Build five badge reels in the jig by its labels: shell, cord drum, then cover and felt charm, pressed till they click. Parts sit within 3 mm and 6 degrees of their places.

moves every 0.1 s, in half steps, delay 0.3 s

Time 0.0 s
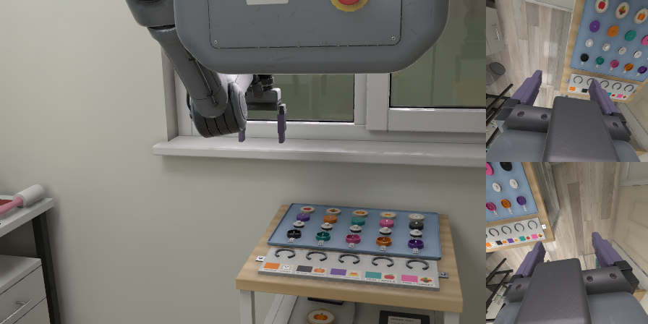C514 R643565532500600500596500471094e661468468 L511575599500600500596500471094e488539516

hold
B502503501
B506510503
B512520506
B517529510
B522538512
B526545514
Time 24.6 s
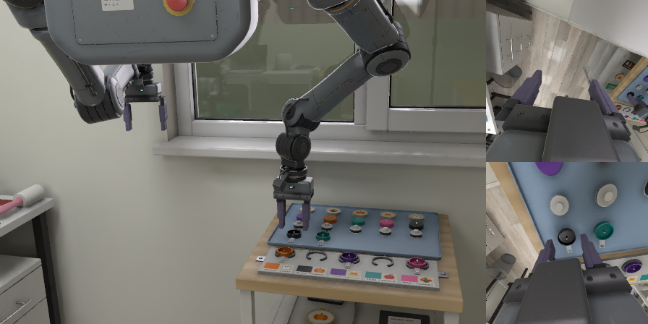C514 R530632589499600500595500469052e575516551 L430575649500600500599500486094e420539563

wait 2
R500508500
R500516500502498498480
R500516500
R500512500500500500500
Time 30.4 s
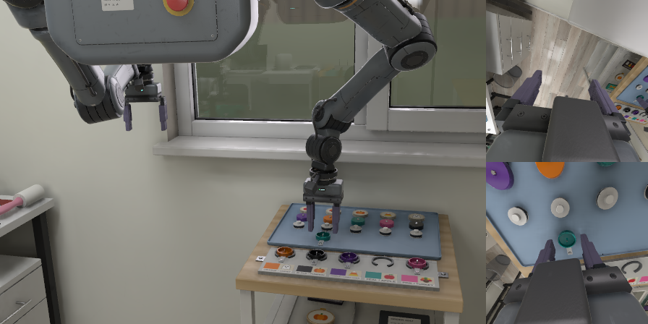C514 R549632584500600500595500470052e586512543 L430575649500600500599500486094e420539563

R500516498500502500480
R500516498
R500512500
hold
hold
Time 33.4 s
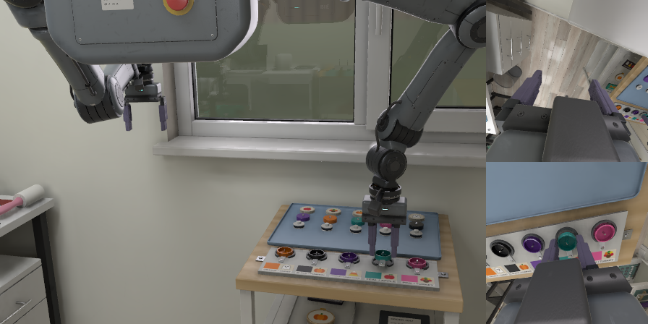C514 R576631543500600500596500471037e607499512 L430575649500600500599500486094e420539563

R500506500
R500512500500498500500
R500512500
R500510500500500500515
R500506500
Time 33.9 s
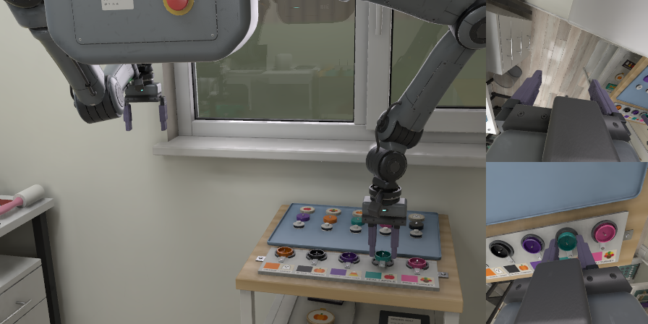C514 R576632543500600500596500471037e607500512 L430575649500600500599500486094e420539563

R500504500
hold
hold
hold
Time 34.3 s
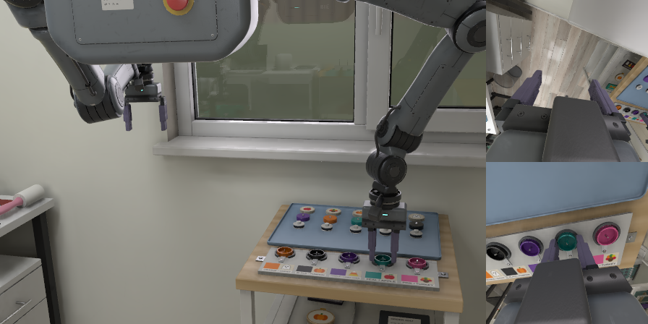C514 R576634543500600500596500471037e606501513 L430575649500600500599500486094e420539563

hold
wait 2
R500484500
R503470506500500500474
R519474525
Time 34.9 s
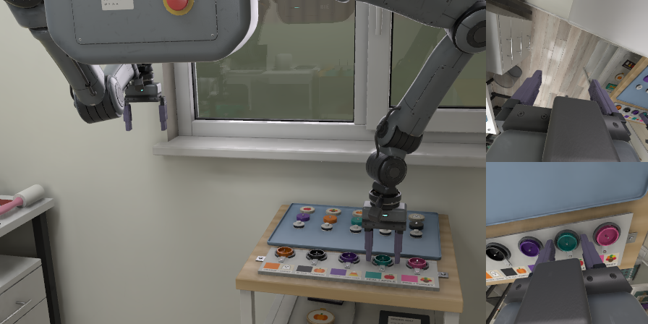C514 R576634543500600500596500471052e606502513 L430575649500600500599500486094e420539563

R537484546
R548492560
R554496569500502498500e492500532
R557500572e489502539
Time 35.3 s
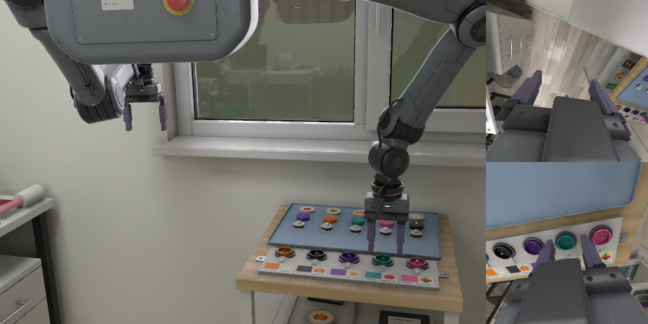C514 R579629546500600500596500471052e607499512 L430575649500600500599500486094e420539563

R557500572500502500500e485506540
R558500568
R557500570
R551502565
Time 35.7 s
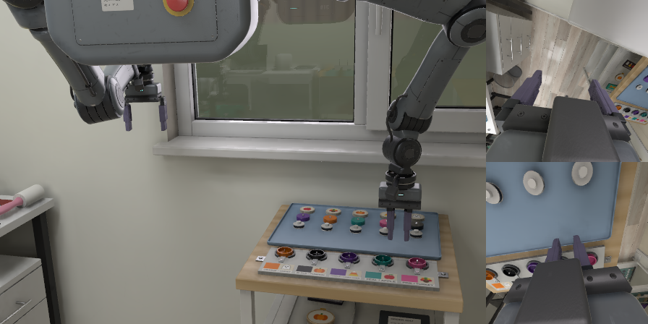C514 R592629562500600500596500471026e606499518 L430575649500600500599500486094e420539563

R546504556
R534510540
R521514524
R510512510
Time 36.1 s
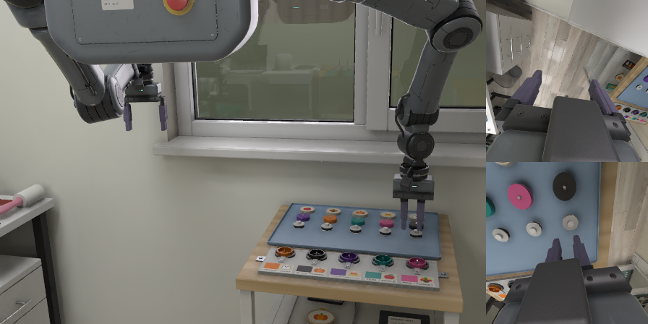C514 R604629576500600500595500470026e601502527 L430575649500600500599500486094e420539563

hold
R500502500
hold
hold
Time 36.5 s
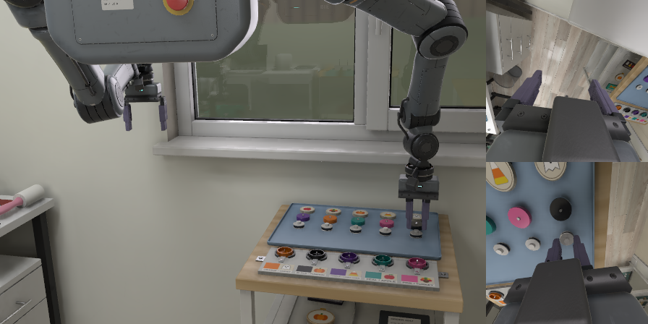C514 R608631581500600500595500470026e597506533 L430575649500600500599500486094e420539563

hold
R500506500
R498512500500502500482
R498512498
R500508500
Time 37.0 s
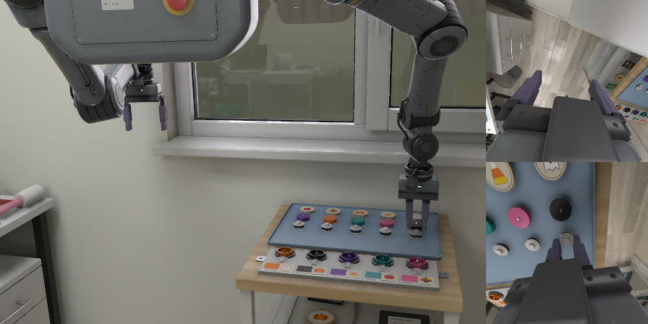C514 R608632581500600500595500470026e597506533 L430575649500600500599500486094e420539563

R502504500
hold
hold
hold
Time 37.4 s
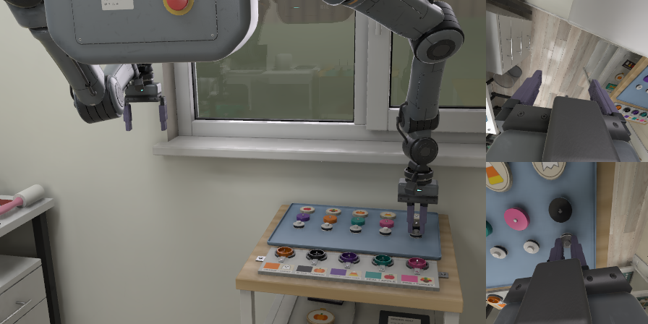C514 R607634581500600500595500469012e595508533 L430575649500600500599500486094e420539563

hold
R500500500500500500490
R500498500
R500486500
R499472494
R492470467e533466469
R481478436500498500500e541464449
R475488413e540468435
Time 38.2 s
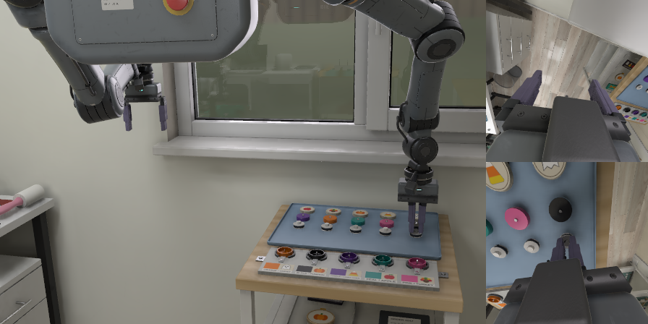C514 R607633581500600500595500469012e596507533 L430575649500600500599500486094e420539563

R471492406
R471492404500498502500
R471494402
R473494405
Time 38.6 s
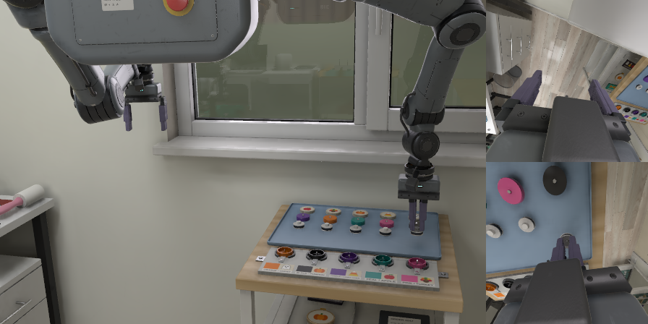C514 R604628569501600500595499470011e604499522 L430575649500600500599500486094e420539563

R475498415
R482506438
R488512462
R495510483
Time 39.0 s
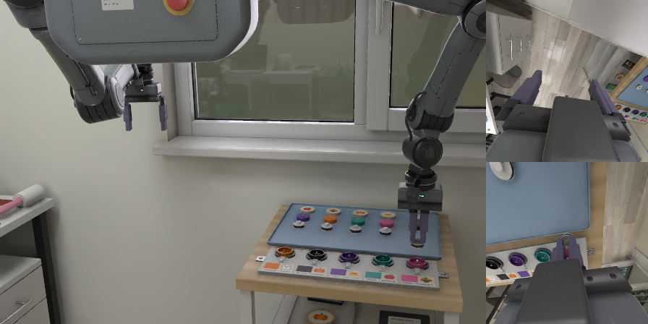C514 R597626547500600500596500471011e610494507 L430575649500600500599500486094e420539563

R497506494
hold
hold
hold
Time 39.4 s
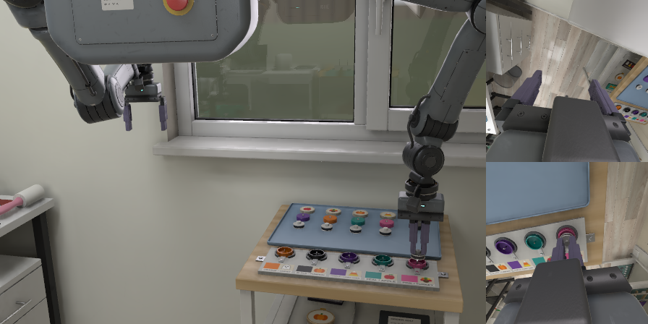C514 R595628537500600500596500471011e611493503 L430575649500600500599500486094e420539563

R500506502
R500510502
R500512500
R502512498
R502512498
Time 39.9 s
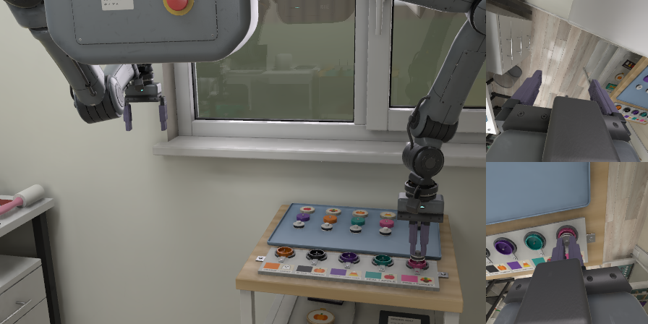C514 R595629538500600500596500471011e610494503 L430575649500600500599500486094e420539563

R500512500500498500515
hold
R500504502
hold
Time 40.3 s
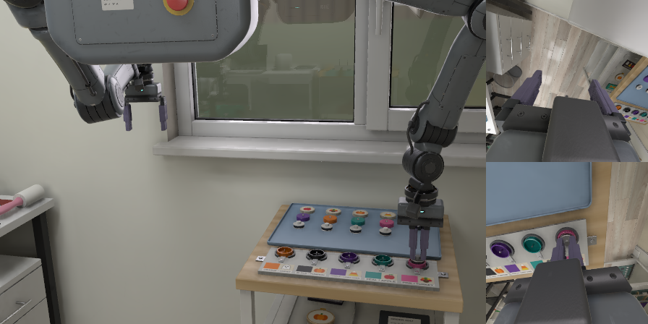C514 R595631538500600500596500471011e610495504 L430575649500600500599500486094e420539563

R500500500
hold
hold
hold
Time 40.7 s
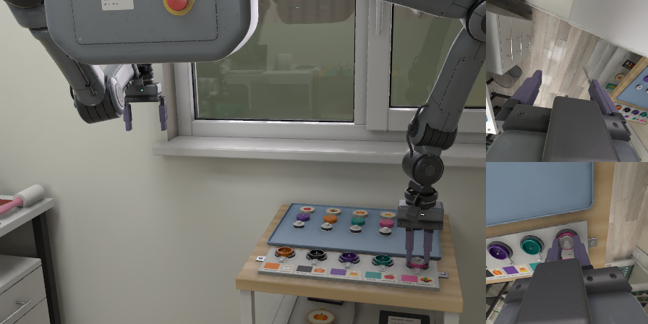C514 R595632538500600500596500472026e609496505 L430575649500600500599500486094e420539563

hold
R500484500
R499470504
R498474531e502486512
R493486558498502500500
R491496581
R490502585
